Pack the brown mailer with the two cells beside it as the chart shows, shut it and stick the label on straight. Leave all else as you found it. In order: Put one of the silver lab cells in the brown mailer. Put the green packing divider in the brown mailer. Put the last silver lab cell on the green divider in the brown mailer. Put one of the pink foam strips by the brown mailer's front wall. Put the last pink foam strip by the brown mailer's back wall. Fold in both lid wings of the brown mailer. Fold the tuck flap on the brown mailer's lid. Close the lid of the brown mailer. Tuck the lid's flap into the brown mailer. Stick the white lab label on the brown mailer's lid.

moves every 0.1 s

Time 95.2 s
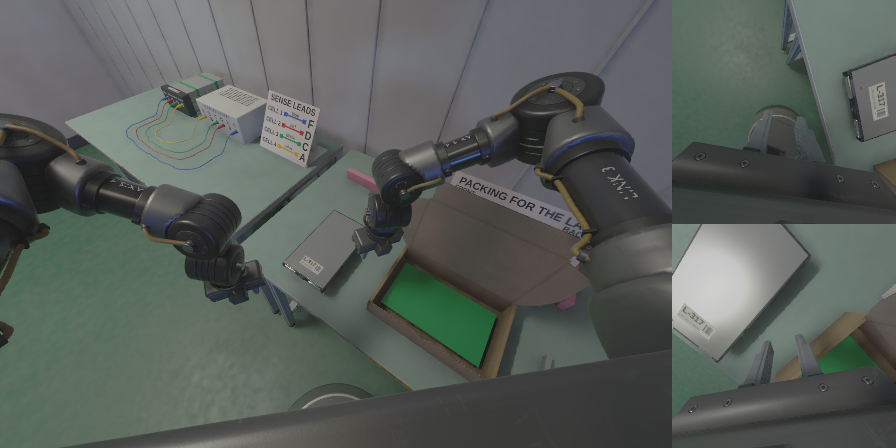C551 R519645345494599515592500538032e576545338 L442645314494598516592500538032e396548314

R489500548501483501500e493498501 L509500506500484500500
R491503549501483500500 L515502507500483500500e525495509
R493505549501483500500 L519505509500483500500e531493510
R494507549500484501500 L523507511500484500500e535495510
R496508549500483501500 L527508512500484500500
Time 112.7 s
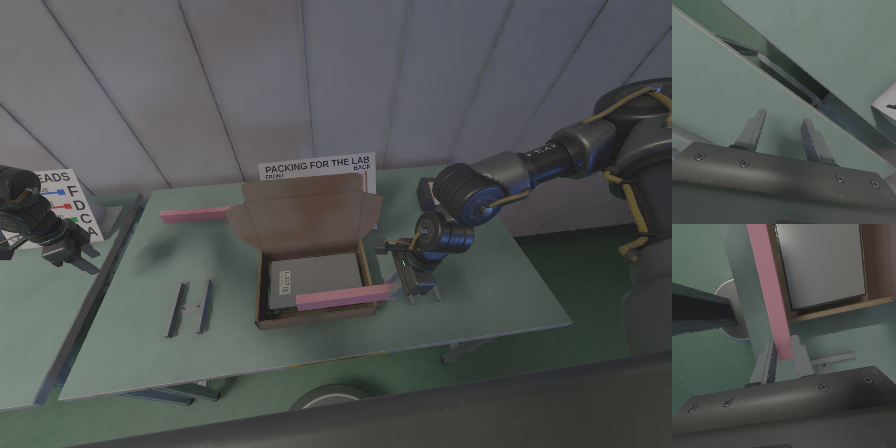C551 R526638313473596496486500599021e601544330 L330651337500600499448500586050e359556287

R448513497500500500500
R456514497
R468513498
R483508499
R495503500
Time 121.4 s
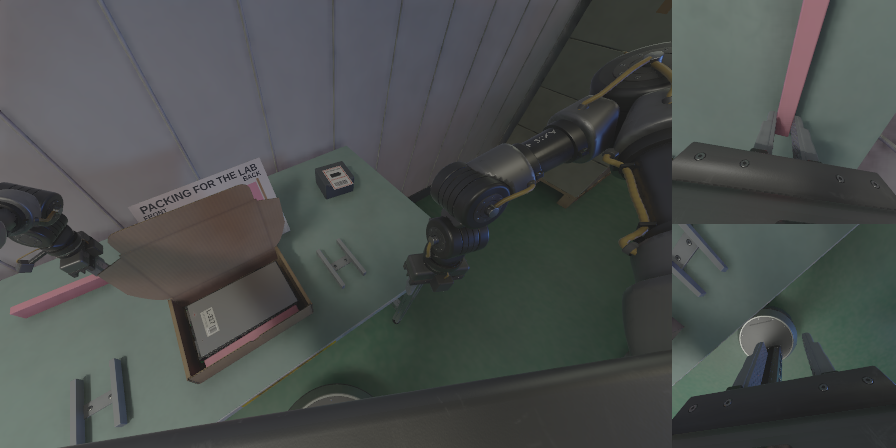C551 R547637313499600500599501514050e595535332 L330663337500600500448500586021e364567291

L500481498500508500500
L501465494500515500500
L502463484500519500500
L503472475500520500500
L503481469500520500500
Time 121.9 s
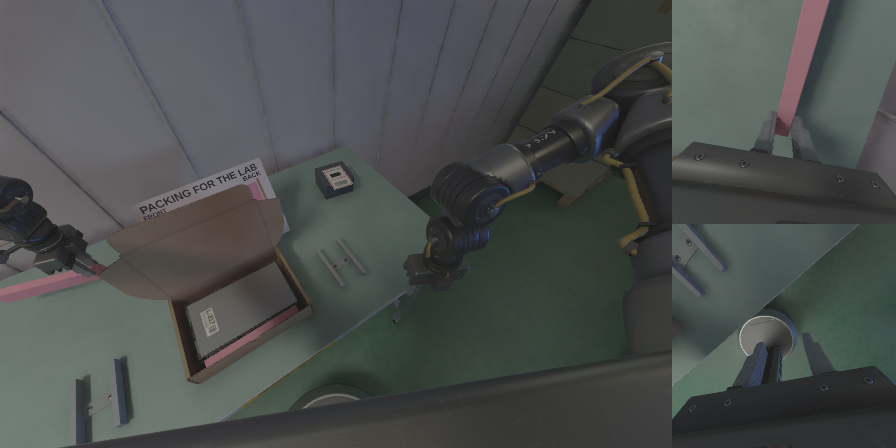C551 R547637313499600500599501514050e595535332 L330650332499600500470499595021e354553280

L503485467500520499500
L503487467500520499500
L503487466499520500500
L504486466499520500500
L504486466500520500500
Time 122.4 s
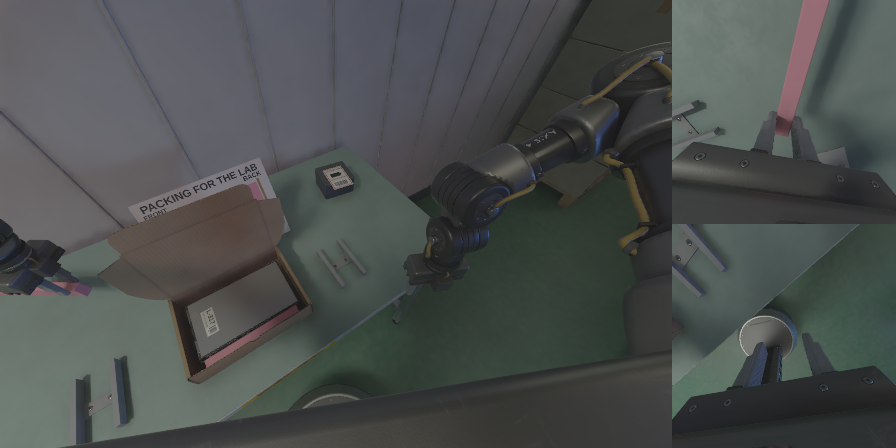C551 R547637313499600500599501514050e595535332 L332643315499600500505500600021e343546261

L503487466500520500500
L503487466500520500500
L503487466499520499500
L503488468499522499500
L502492480499535500500
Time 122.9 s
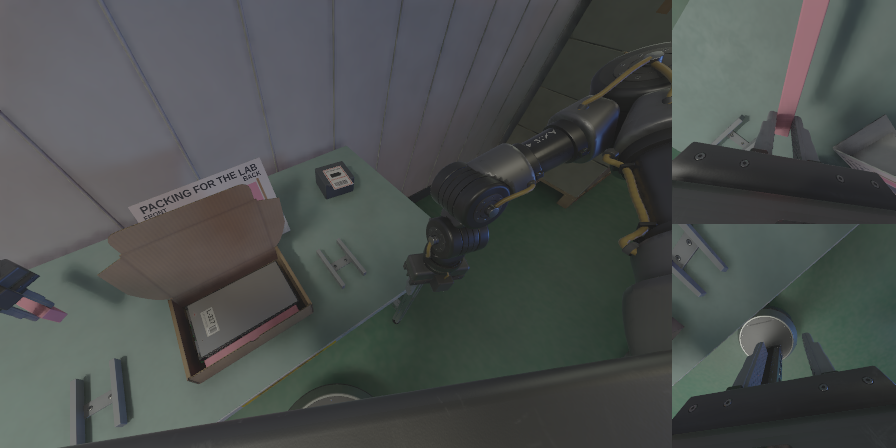C551 R547637313499600500599501514050e595535332 L333636298500600501541499591021e338544242

L501496492500549500500
L500499500500556500500
L500500501500558500500
L500500500500558501500
L500500499500554501500e501497502
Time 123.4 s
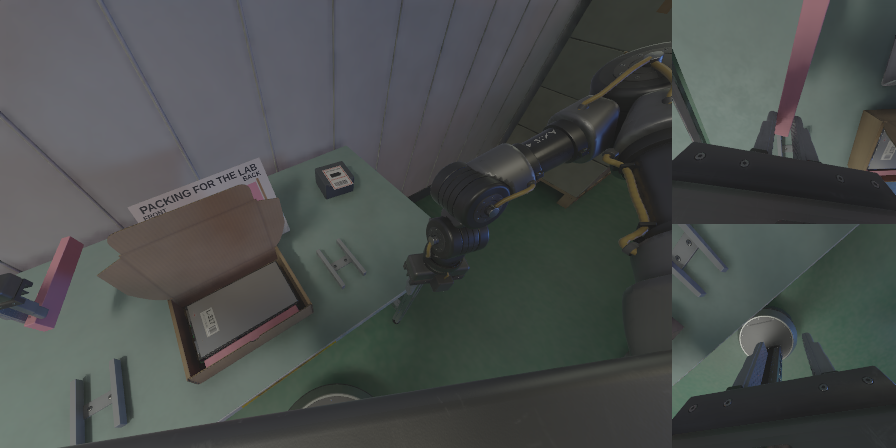C551 R547637313499600500599501514050e595535331 L334636296500600500598500521021e338544239

L500500499500536500500
hold
hold
L500500500500500500500
hold
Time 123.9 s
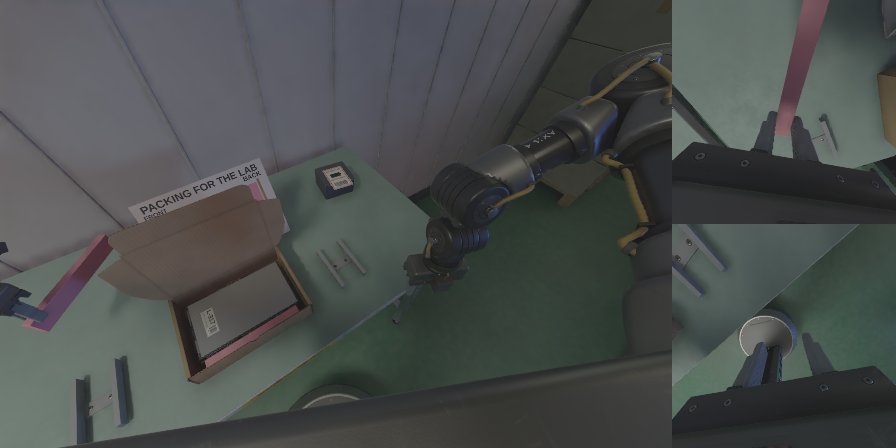C551 R547637313499600500599501514050e595535332 L334636296500600500599499490021e338544240

hold
hold
B500500501
B500500508
B500500522
B500500538
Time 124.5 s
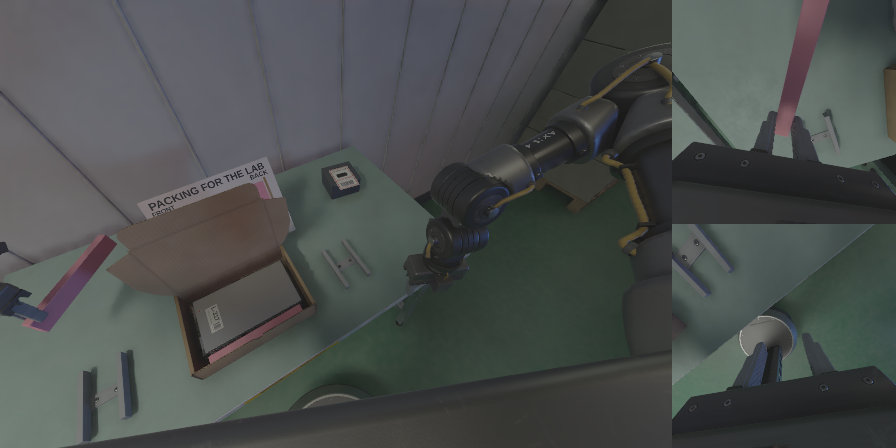C551 R546637313499600500599501514050e596535330 L333636296500600500599500490021e338544242

R498499499 L498501498 B500500551
B500500562
R498499500 L499500498 B500500568
B500500571
B500500568
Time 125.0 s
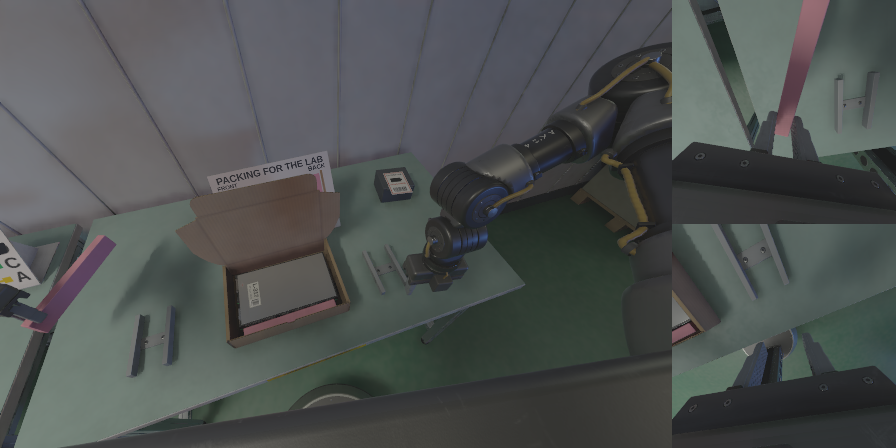C551 R546637313500600500599500514050e598535329 L334636295501600500599499490021e339544244

B500500563
B500500553
B500500542
R501501500 L501500501 B500500526
R502501500 B500500510
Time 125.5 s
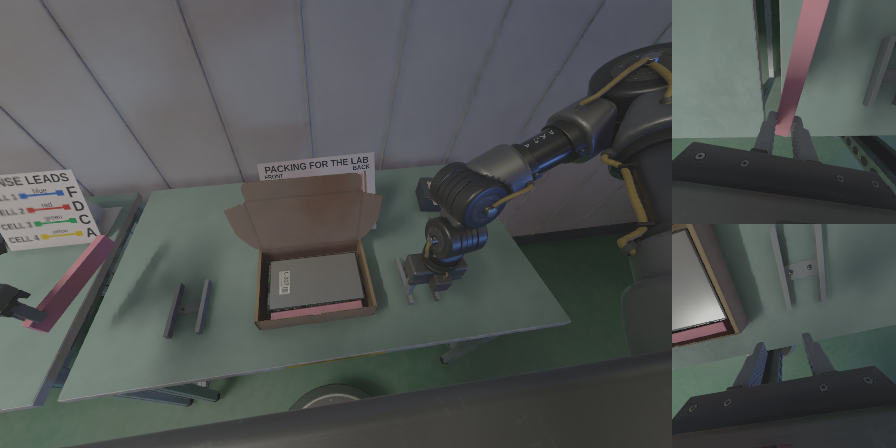C551 R547637313500600500599500514050e596535332 L334636296501600500599499490021e339544240

R503501500 L502499502
hold
hold
hold
R499499499
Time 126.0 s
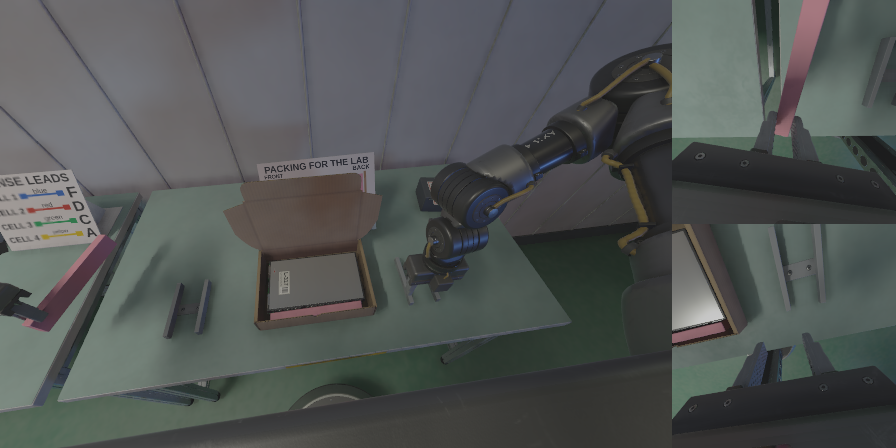C551 R547637313499600500599501514050e595535332 L334636296500600500599500490021e338544240

L500500500
hold
hold
L514500499500504500500
L529502498500508500500
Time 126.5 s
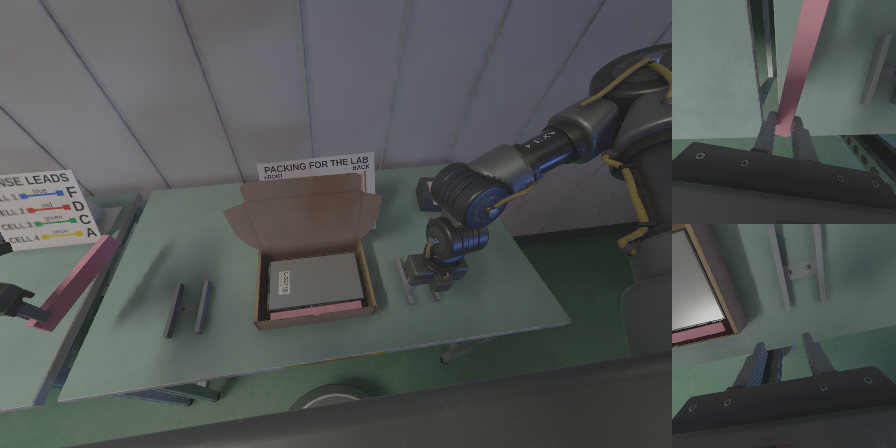C551 R547637313499600500599501514050e595535332 L337636296500600500599500486021e338544240

L543502496500512500500
L551502494500514500500
L555501493500515500500
L556500493500516499500
L555499493500516499500e504495518
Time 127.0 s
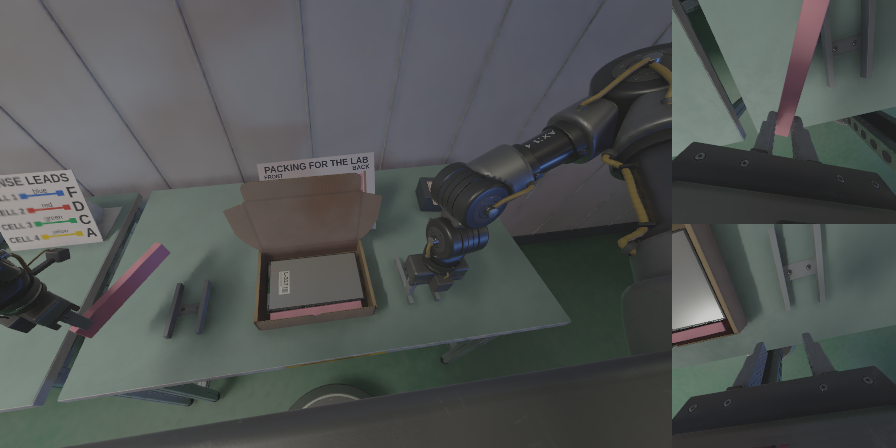C551 R547637313499600500599501514050e595535332 L363637293500600500592500462021e338544242

L555498494500516499500e506491526
L555496498500515499500
L556495502500515499500
L556494507499515500500
L554494513500516500500
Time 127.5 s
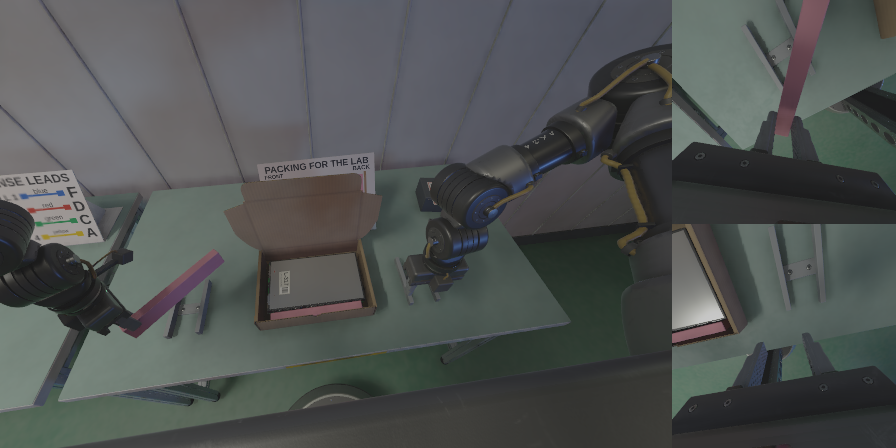C551 R547637313500600500599500514050e595535332 L391635294500600500579500439021e344540261

L552495519500516499500
L550497523500515499500e534492556
L549499526500515499500e540490556
L547500529500515500500e543494552
L546501531500515500500
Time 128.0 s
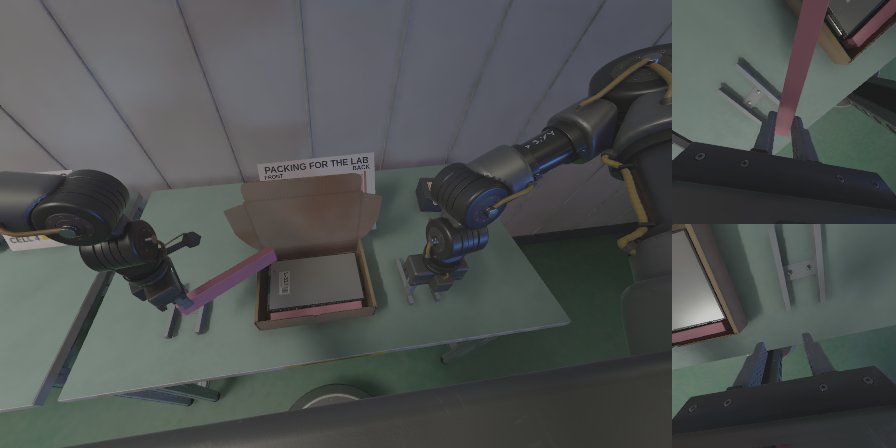C551 R547637313500600500599500514050e595535332 L415634306500600499560500420021e361536289

L546503532500516500500
L545504532500516499500
L544506532500515499500
L544507532501515500500
L544509532501515500500e546505527
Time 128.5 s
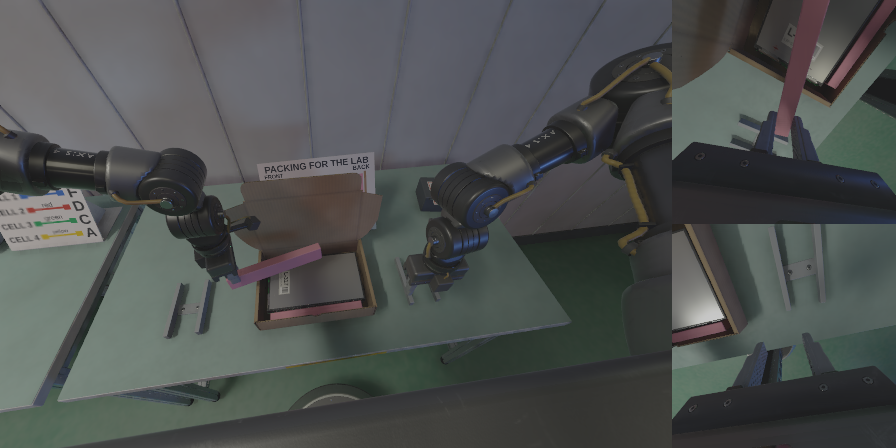C551 R547637313500600500599500514050e595535332 L438637323500600499536499407021e384539308

L544511532501516500500e546506524
L542513530500515499500e545509520
L534515524500513499500
L524515517501509500500
L512510509501505500500
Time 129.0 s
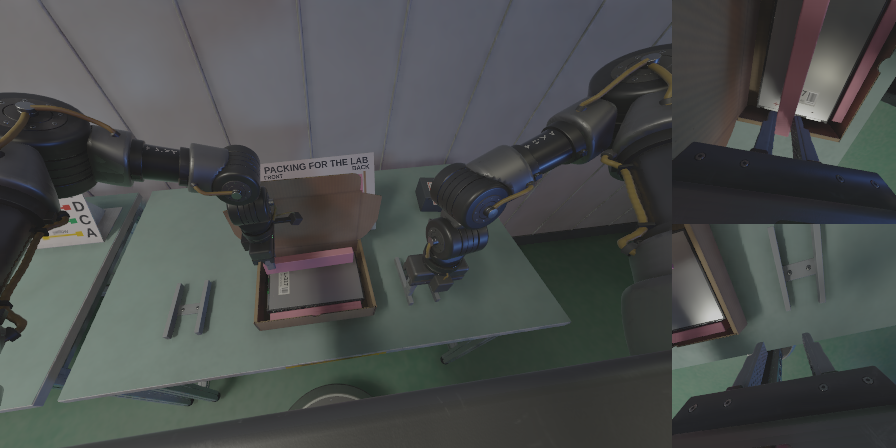C551 R547637313499600500599501514050e595535332 L455644335500600499515499401021e404543317

hold
hold
hold
hold
R499493504500495500510 L498499517503500500500
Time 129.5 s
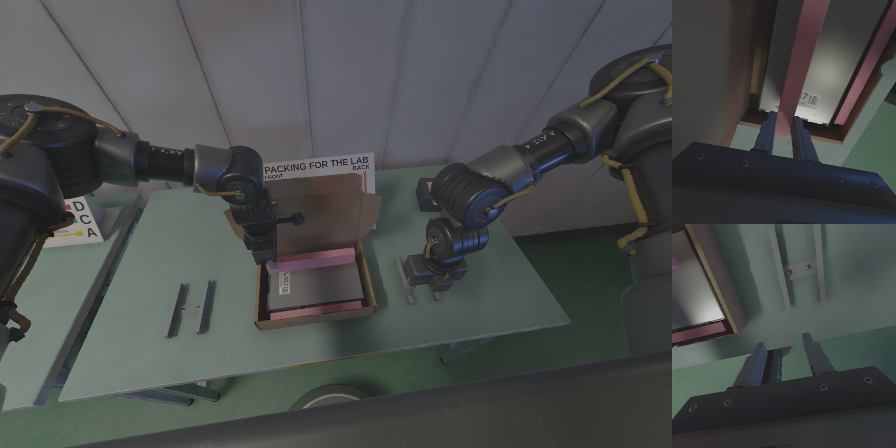C551 R547637313499600500599501514050e595535332 L455644336500600500514500401021e406544318

R497485508500489500500 L497499534505500501500
R493479514500484500500 L496499538504500502500
R491477518500482500500 L496502530502500503500
R490477522500481500500 L498511517501500505500
R489478523500480500500 L500520506500500507500
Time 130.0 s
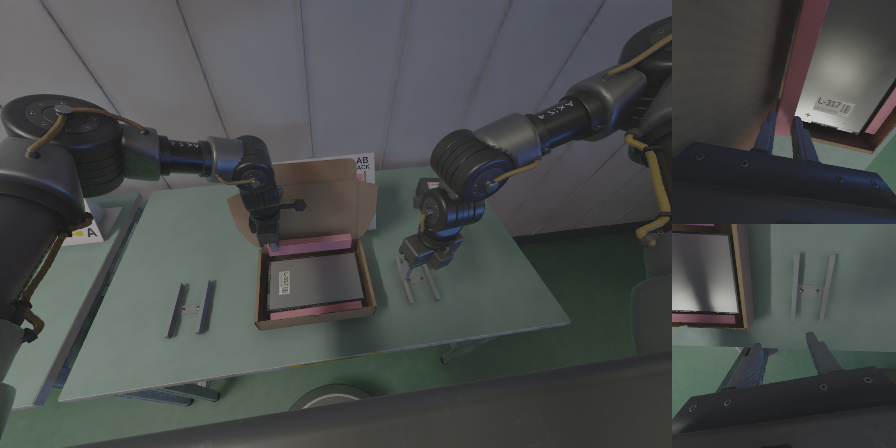C551 R543626321500600500591500542060e595527330 L454647350495600504514505401021e412545320

R490478524500480500500 L500524500499500507500
R490478524500480500500 L500521500499500505500
R491478524500481500500e494481496 L499516500499500504500
R491478524500480500500 L500510499499500503514
R491477524500480500500 L499505499499499501509
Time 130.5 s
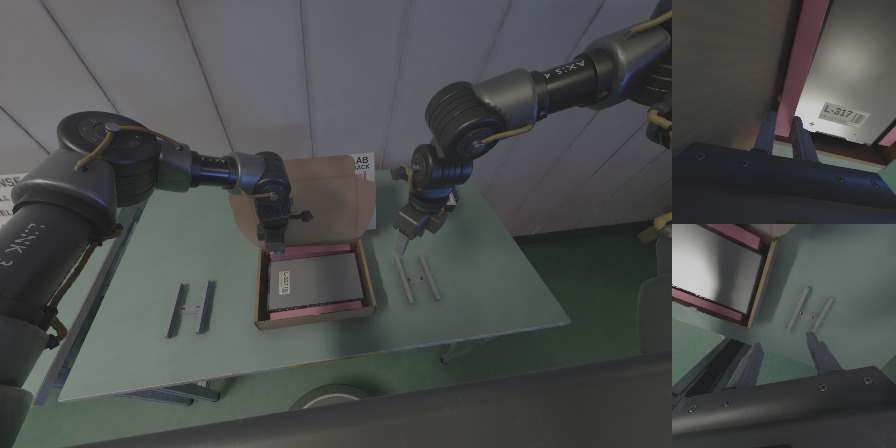C551 R538615333500600500570501571060e593518328 L454655350487599504513506401021e420551321

R492478524500480500500 L500502498
R491479524500480500500
R490480525500480500500 L500500499
R489482526500480500500 L500491498499500498500
R488484528500480500500 L500483495499500496530
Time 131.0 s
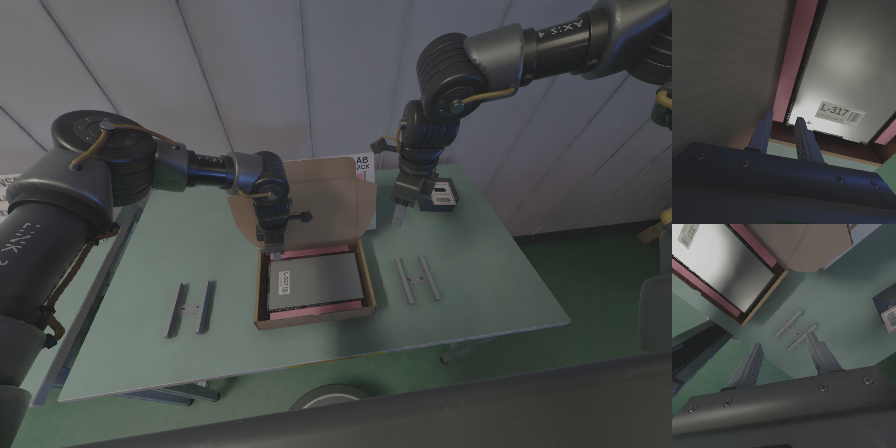C551 R533605346500600499541501591060e588511327 L454653349489599504514505401030e418550321

R486488528500481500500 L502484485
R484490528501480500500e476491502 L503492471
R484491528501480500500 L500497457
R484491528501480500500 L494495450e481494496
R483493528500480500500 L485490449e475489494
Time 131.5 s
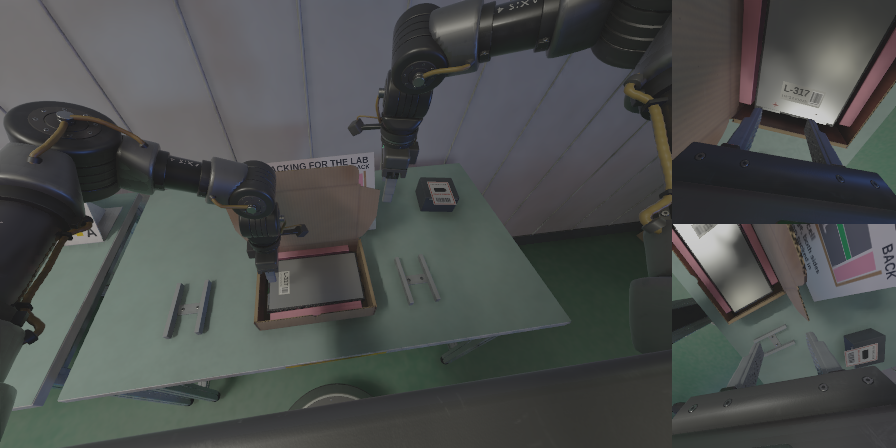C551 R525600360500600499507501600060e576508329 L453649330491599504514505401060e410547319

R483495527500481500500 L477484453499500499500
R486498523500484500500 L468477463
R489500518501488500500 L463470473499500498500
R494501510501493500500 L460465485
L460462495499500499500
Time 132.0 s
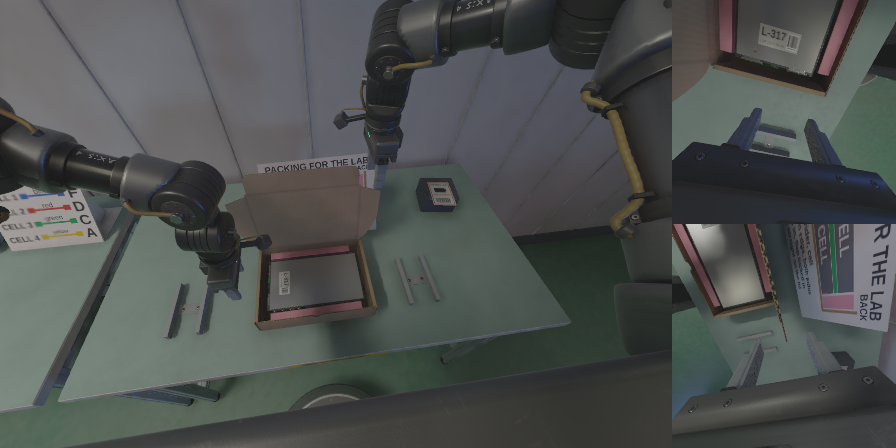C551 R520600369500600499485501599060e565508330 L436635316493600503514504401060e391537312

L462460506498500499500
L465459514498500498500e465468470
L470459523
L475460529499500499500
L483461535499500499500
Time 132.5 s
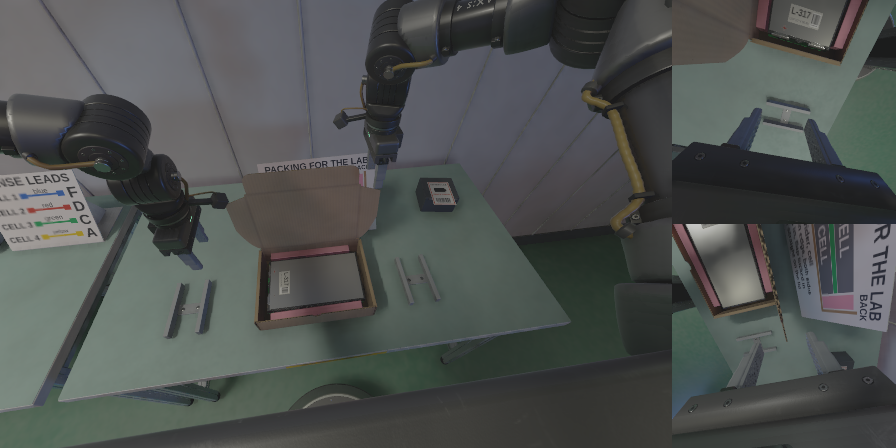C551 R520599369500600500486500599060e565508330 L421615326496600501514502401060e375522298

L491463539499499498500
L501466543e518480505
L510470546499500499500e532475511
L521478546499500499500e542480518
L528484544500500499500e543490521
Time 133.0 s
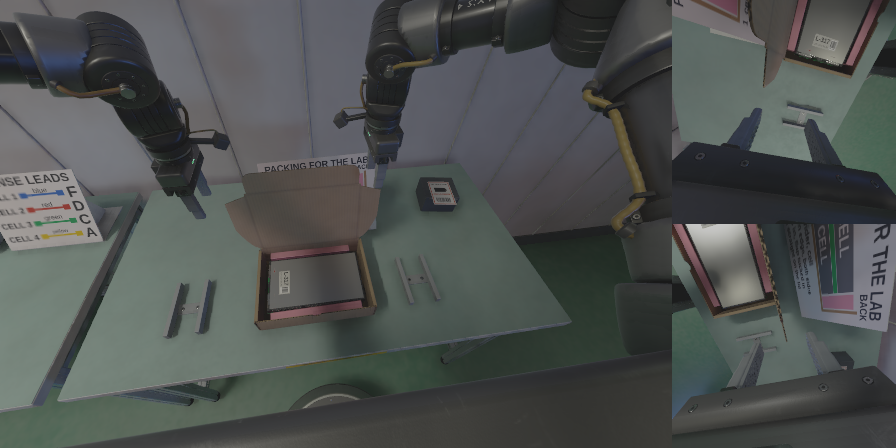C551 R520599369500600500486500599060e565508330 L424599348499600499515499401060e386511301

L529494534500500499500e538499520
L524501523
L513503511
L504501504
hold
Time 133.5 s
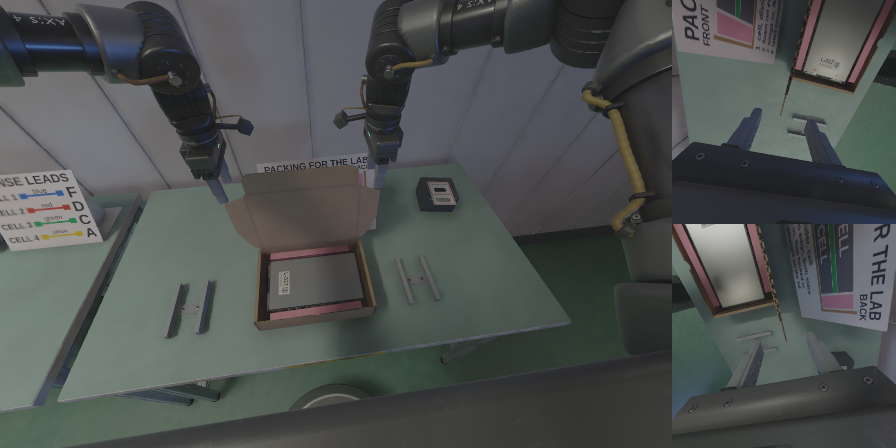C551 R520599369500600500486500599060e564508330 L432599356500600499515499401060e399511308

hold
hold
R502511497 L501511497
R502522493500500500485 L502522495500501500485
R502529493 L501529495
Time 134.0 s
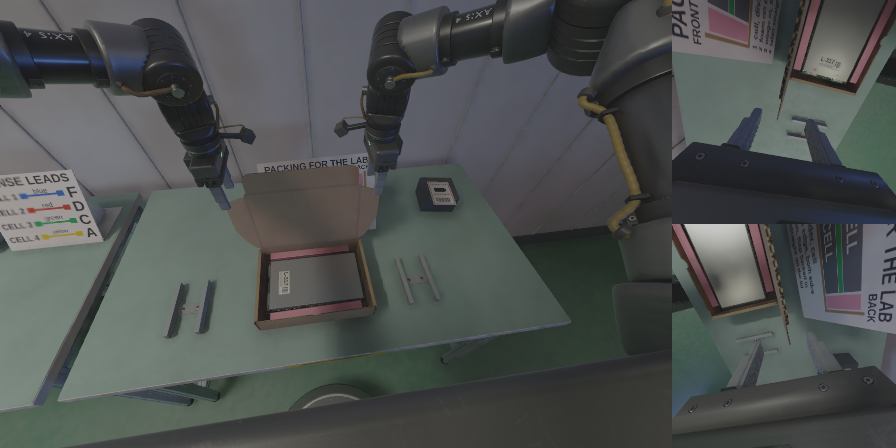C551 R520605367500600500485500599060e565510331 L433605355500600499514499401057e398514309

R501528496500500500460 L500528497500500500460
R500520495 L500520495
R500510492500500500460 L501511492500500500465
R501503490500500500471 L502503490
R502500490500502500500 L502500489501499499500
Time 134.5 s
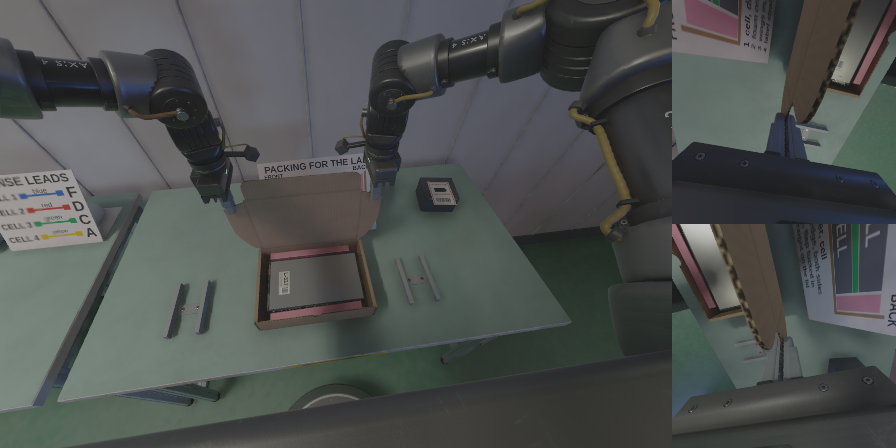C551 R521612364500600500486500599003e567515333 L433612352499600500514500401002e396519310

R502500491500508500500 L502500491500492499500
R501500493500515500500 L501500493499485499500
R501500493499519500500 L502500494499481499500
R500500493499521500500 L502500493499480500500
R500500492499521500500 L503500493499479500500
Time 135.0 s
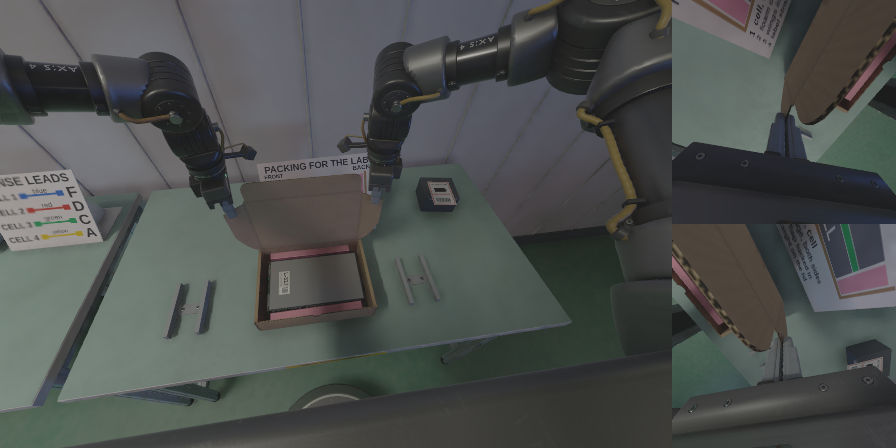C551 R521612361500600501514499599002e570516333 L434612349500600500541500409002e393520308

R499500492499520500500 L503500493499479500500
R499499492498520500500 L503500494499479500500
R498499493498521500500 L504499494499479500500
R498499493498521500500 L504499495499479500500
R497499492499521500500 L504499495499479500500
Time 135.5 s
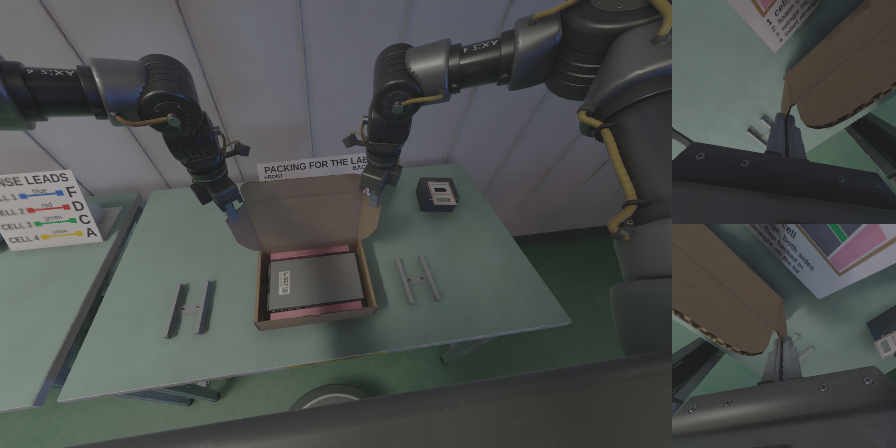C551 R520612358499600501548500588002e572518333 L436612346500600501570500429002e391522308

R497499492499521500500 L505499495499479500500
R497499493499520500500e497500500 L505499495499479500500e504495501
R496499493498520500500 L505499495499479500500e507490500
R496499493498520500500 L505499496499479500500e507493501
R495499493498521500500 L505499496499479500500
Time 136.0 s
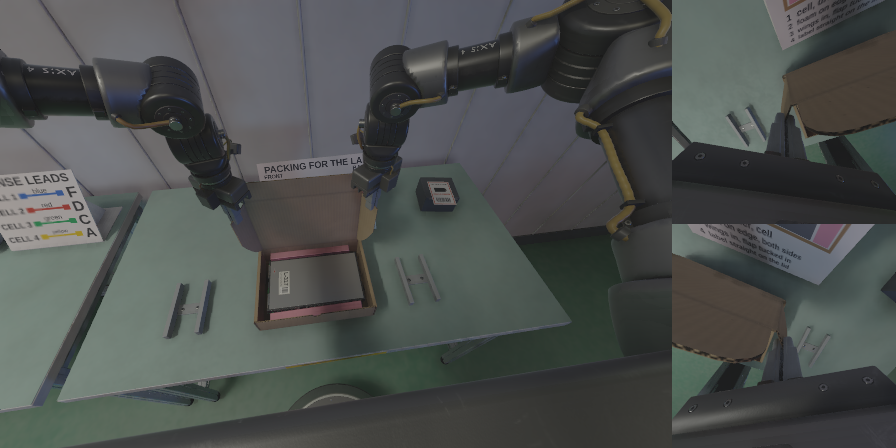C551 R518612356499600501575500566002e571519334 L438612344500600501591500458002e392520308

R495499494499521500500 L505499497499479500500
R495499494499520500500 L506499497499479500500
R495499494499520500500 L506499498499479499500
R494499495499520500500 L506499498499480499500
R495499496499518500540 L505499499499482500540e505498502
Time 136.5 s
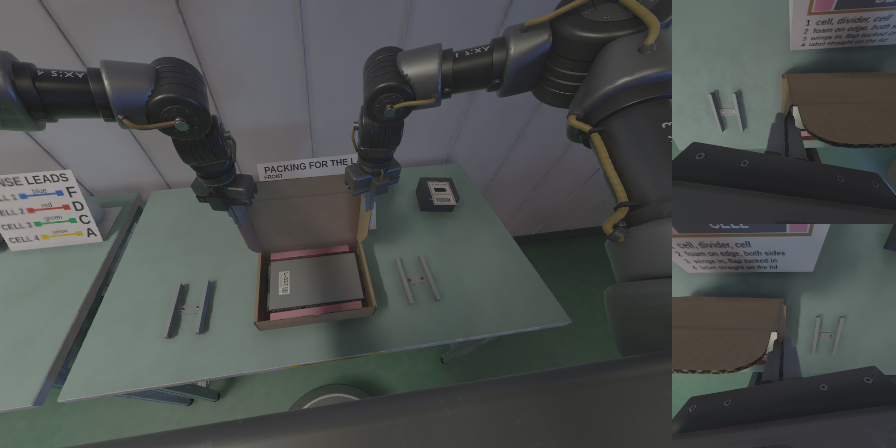C551 R516612354500600501594500535002e570521334 L441612343500600501600500492002e393522309

R498499498498506500540 L501499501499494500540e505495501
R501499502499492500540 L497499503499507500540
R502498505499484500531 L495498505499515499540
R503494507500483500500 L495494505500517499500
R504485508500484500500 L495485506500517500500
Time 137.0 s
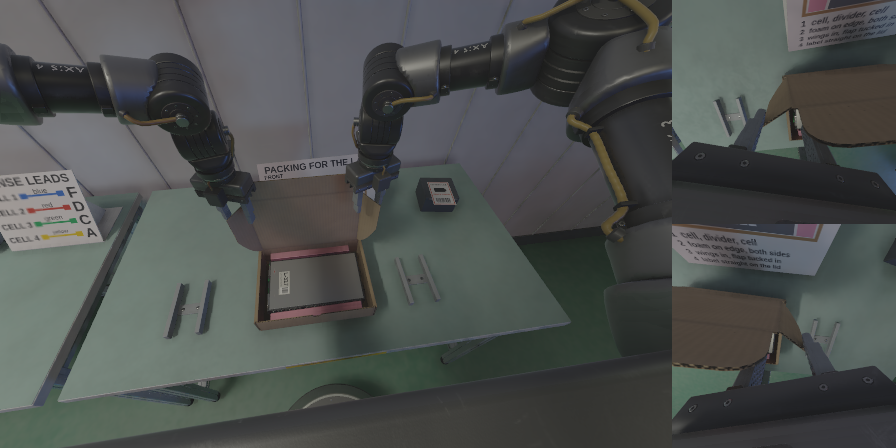C551 R516611356500600500587500550050e570521334 L439611346501600500597499477050e394520309

R505476508500486501540 L495476506500516500519
R509477504503493503540 L497476505502514499500
R516485500507501506540 L500482503505512498500
R525495498511506508532 L502484504507513497500
R532501498513508510500 L503482505507514496500
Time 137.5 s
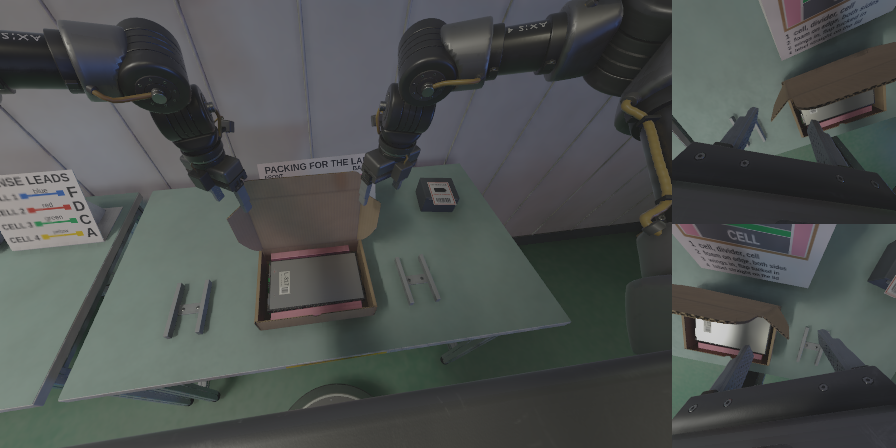C551 R524603358491599511585501553098e582516331 L439601349504600506589499454070e392514306

R535506498513508511500e562511482 L504480506507516495500
R535509497513508512500e561515479 L504480506507516494500
R533511497514509512500 L505481504507516493500
R531514499514509512500 L507481504507516493500
R525521506514509511500 L511482503507517493500e489495490
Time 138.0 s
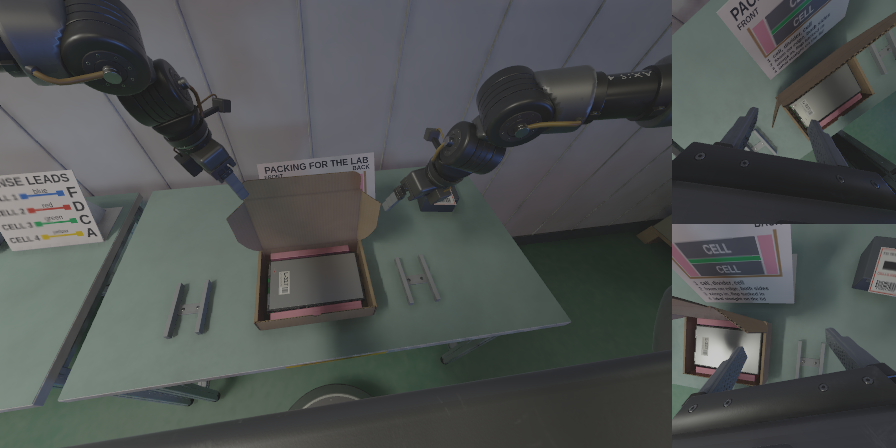C551 R541609358475590537591508541110e612525321 L441591351518597515572498431070e385510300

R519526512513508511500 L514484503506517492500e491497492
R509529517513508511500 L517487504505516492500
R500529520513508511500 L518489505505516492500
R493526516512507509500 L518491506504516491500
R491520509509506507500 L518493507504516491500
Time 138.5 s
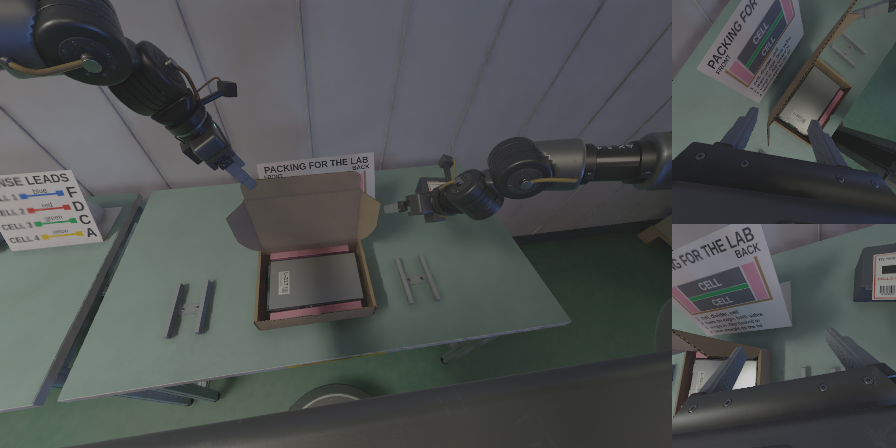C551 R543622365468575558594516531110e624545315 L450585353536592516548496413070e381510298

R492511503506503504500 L519494508503516491500
L519496507503517491500
L519497508502517490500
L518500509502516490500
L515502508501513492500
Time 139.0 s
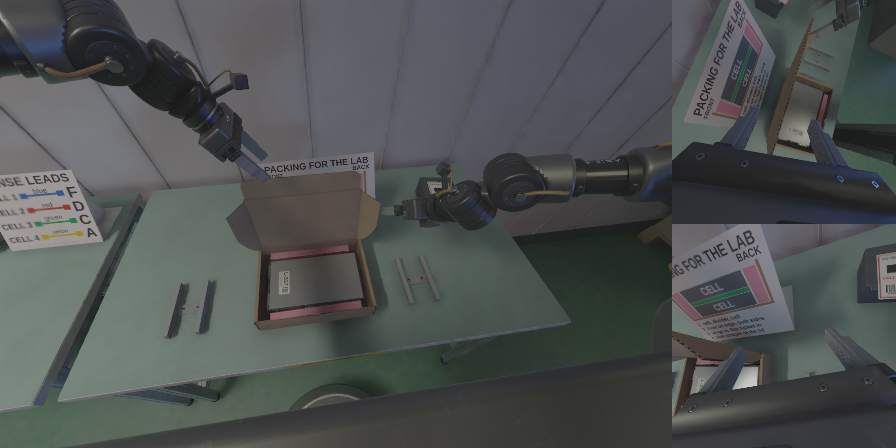C551 R541624366467572561594518530110e624550315 L460583358554584506521494402070e383516302

L510504505501510494500
L505502502
L502501500500502498500
hold
L499500499500500500500
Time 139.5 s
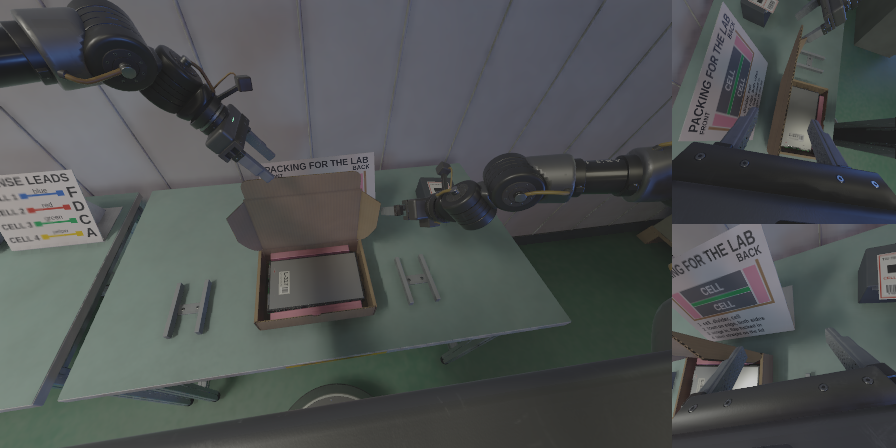C551 R541624366467572561594518530110e624550315 L462584359558582503513494401070e384519304

hold
L500510498501500500500
L501527495503500501500
L501537493503500501470
L500533496
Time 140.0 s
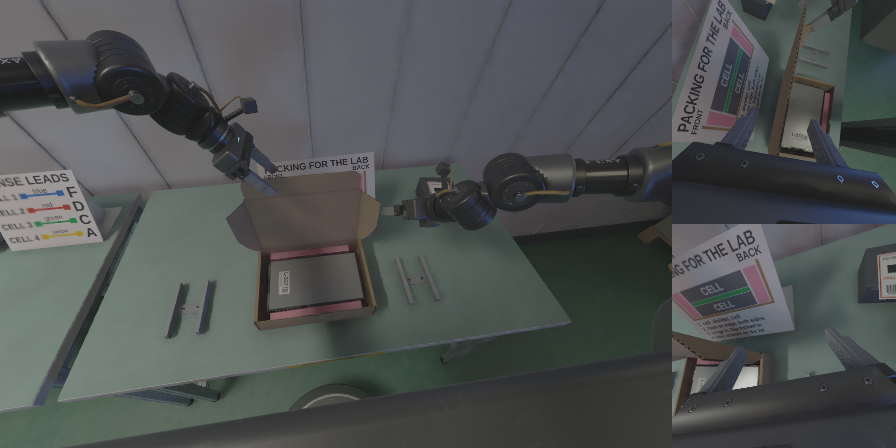C551 R541624366467572561594518530110e624550315 L462595357557582505514497401062e382523304

L499522498
L500510499
hold
hold
L500499500501500500460
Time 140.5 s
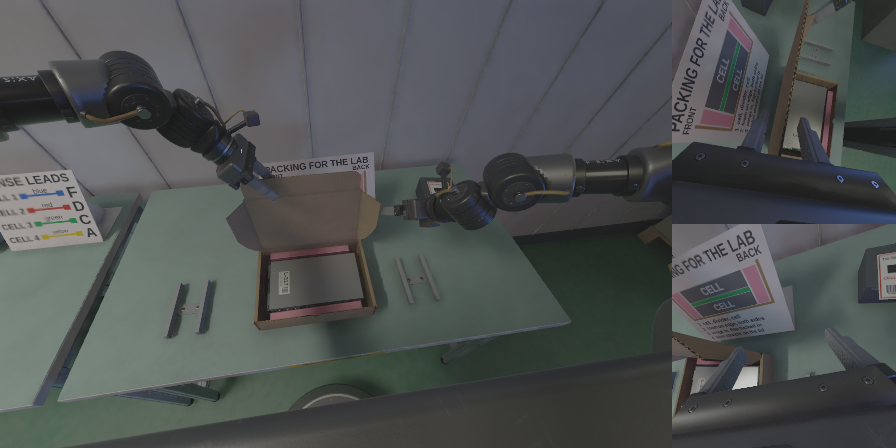C551 R541624366467572561594518530110e624550315 L462599356557582505514497401040e382527305

hold
hold
hold
hold
hold
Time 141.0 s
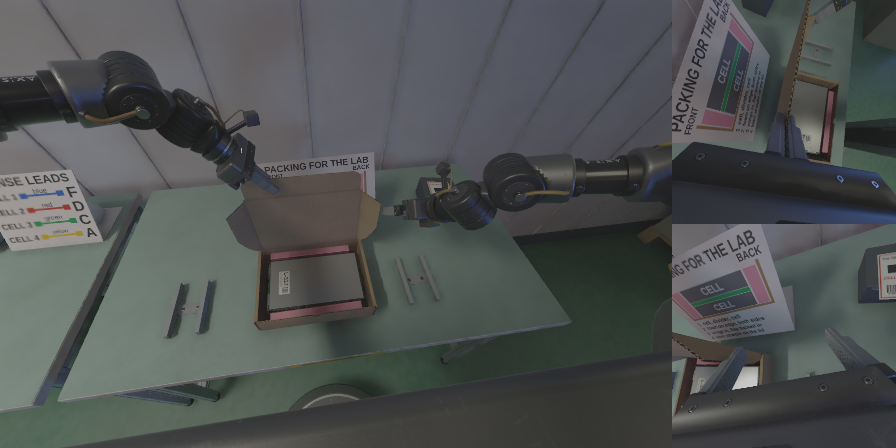C551 R541624365467572561594518530110e624550315 L462599357557582506513498401002e382527304

L500500500503500500500
L500500500510500501500
L500501499515500502500e488496491
L500501499518500502500
L500501500518500502500
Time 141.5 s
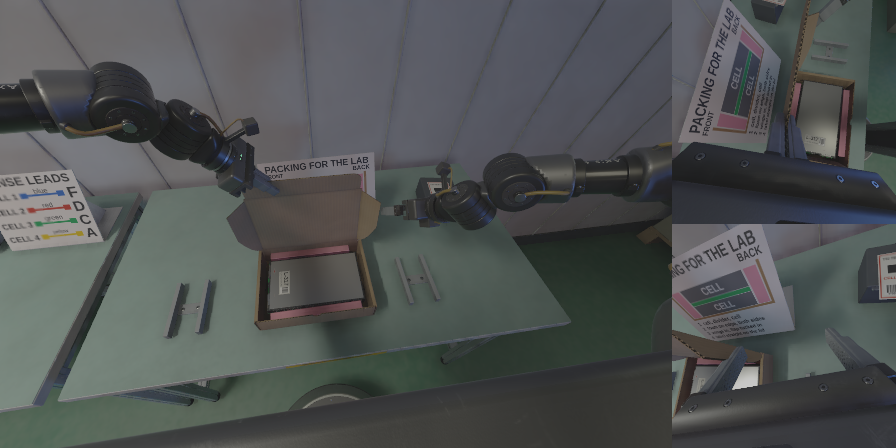C551 R541624366467572561594518530110e624550315 L462599356555581522513518403002e378526302

L500501501518500502500
L500501501519499502500
L500502500520499502500
L500502499520500502500
L500502498520500502500
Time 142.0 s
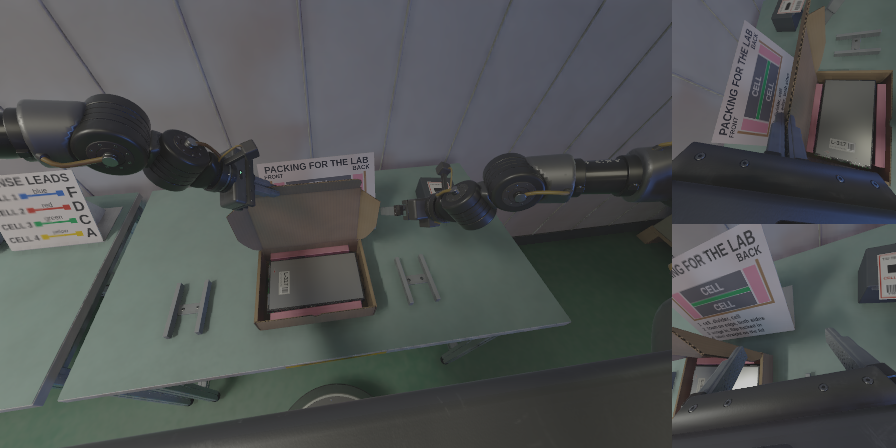C551 R541624366467572561594518530110e624550315 L462599356551572547511548413002e373528299

L501502499520500502500
L501502499521500502500
L501502499521500501500
L501502499520500501500e489531495
L501502499520500501500
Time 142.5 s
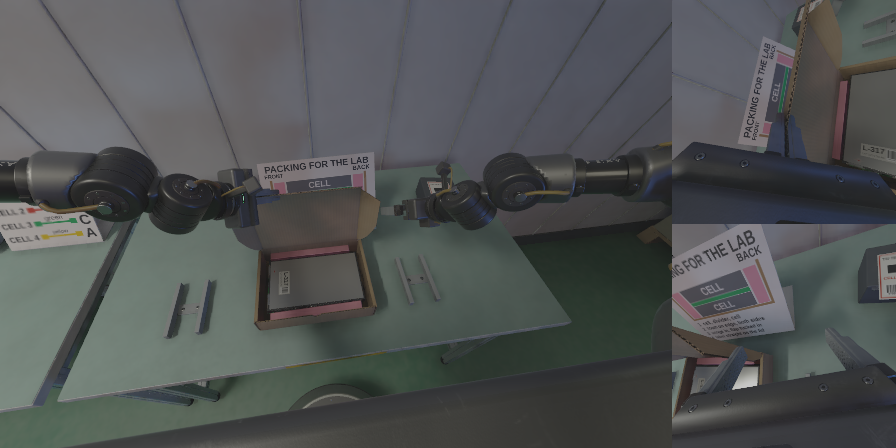C551 R541624366467572561594518530110e624549315 L462600354548555569509575434002e369538297

L501502499520501501500
L501502500519501501500
L502502500517501501500e494539492
L501501500511501500540e505501505
L501499501500501499540e510467512
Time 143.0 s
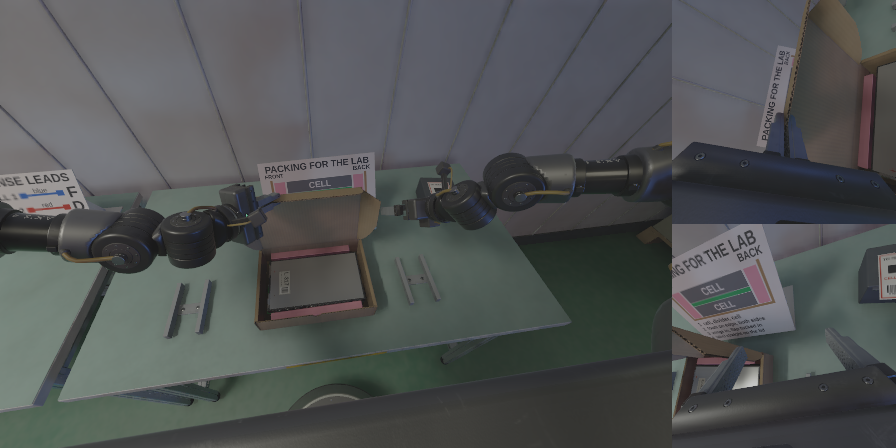C551 R541624366467572561594518530110e625550315 L463601354547537580506589455011e366554295

L501498502490501498540e511451510
L501497500484500497540e510450506
L500493496481500497528e510452502
L501483490480500497500
L499479485481499497540
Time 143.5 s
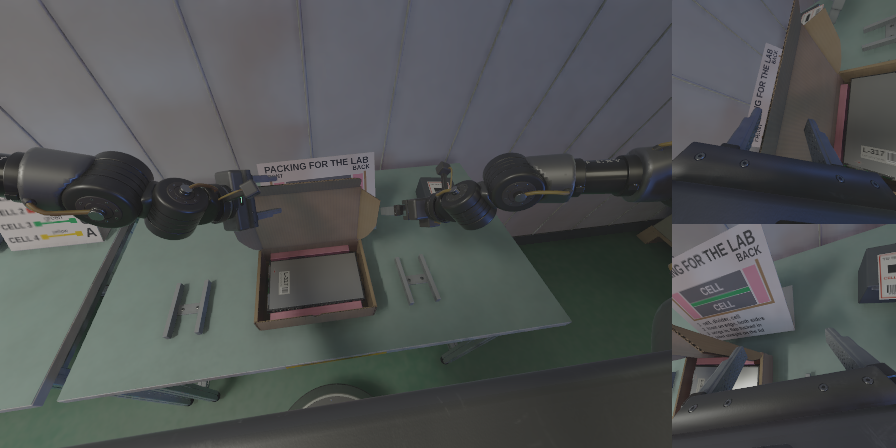C551 R541624365467572561594518530110e624550314 L463597351549556567510573432067e371530297

L494482485486495496540
L488491489491491494536
L480500493493488492500
L474505495494486490500
L472508495493485490500e479517485
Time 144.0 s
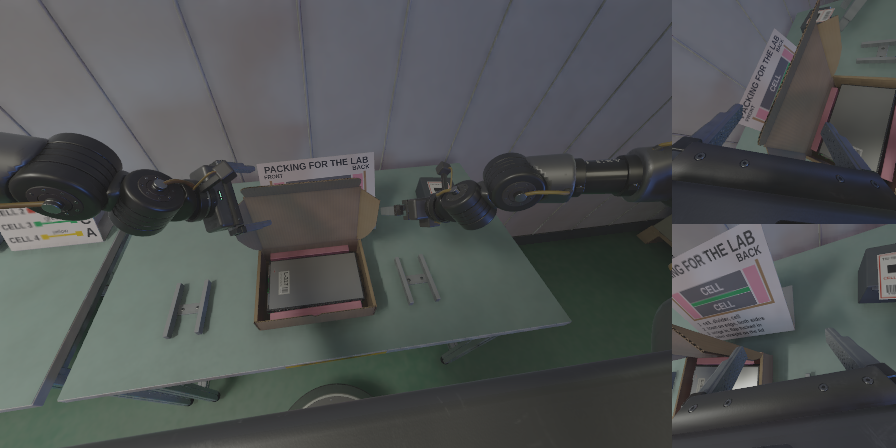C551 R541624365467572561594518530110e624550314 L454595347545560566532559426110e367522291

L473510494493484490500
L474512494493484489500
R501500500 L475513494493484489500
L475514494493484489500
L475514493493484490500
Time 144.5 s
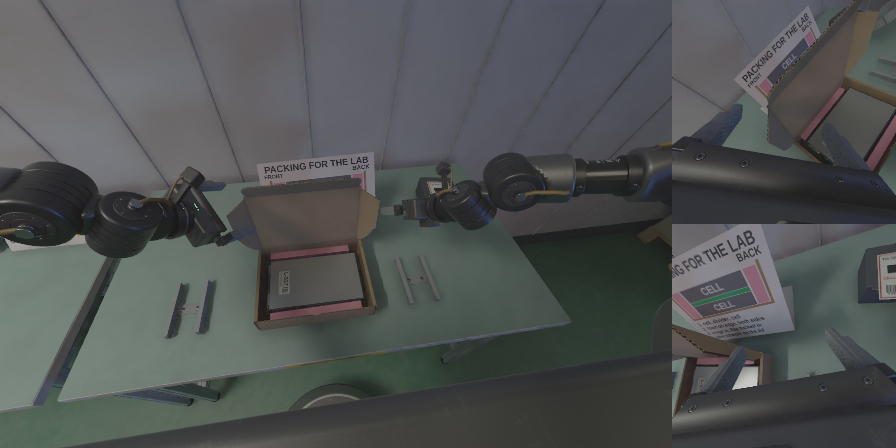C551 R541624366467572561594518530110e624550315 L441601344537560571562541433110e358530283

L475515492493484490500
L476514493493484490500e486517484
L476515493493484490500
L476516494493484489500
L476516496493485489500
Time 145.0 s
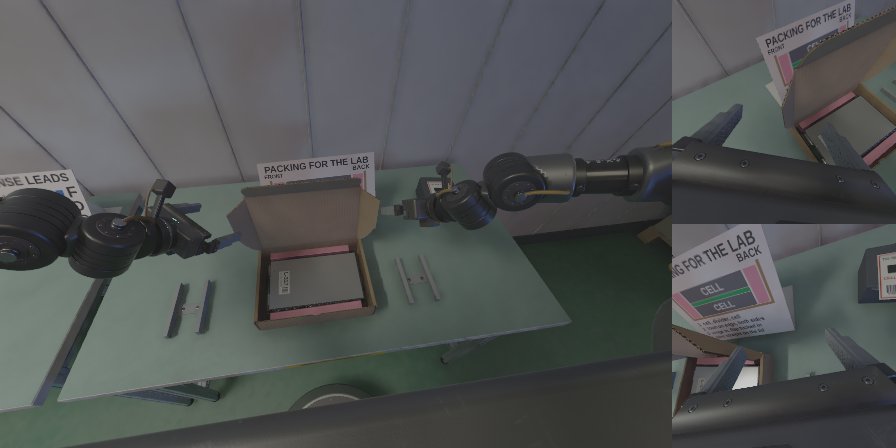C551 R541624366467572561594518530110e624550315 L429609340528563572584519450110e351538275

L475516498493484490500
L475515501493484490500
L476515504493484490500
L478516508493485489500e495510492
L479517510493485489500e496511497
